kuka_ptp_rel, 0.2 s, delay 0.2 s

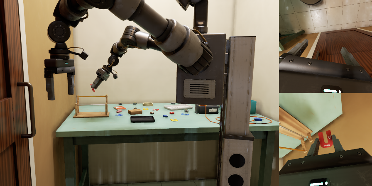R joints 110 -12 120 79 74 -13 -157, 707 -294 234, 52 32 -79, -11 94 31, 42. L joints 133 42 -130 102 -75 28 142, 512 375 293, 0 0 -100, 0 100 0, 110. Torso joints 737. Base. Camera 52 1076 416, 24 -96 -15, -97 -25 0

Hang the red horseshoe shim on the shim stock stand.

R: PTP_REL {A1 0.00, A2 0.17, A3 -0.07, A4 0.01, A5 0.13, A6 0.02, A7 -0.17}
R: GRIP(35.1)
L: PTP_REL {A1 -0.09, A2 -0.18, A3 0.12, A4 -0.05, A5 0.03, A6 0.03, A7 0.16}
SET_base({forward 2.0, left 0.0, turn_left 0.31})
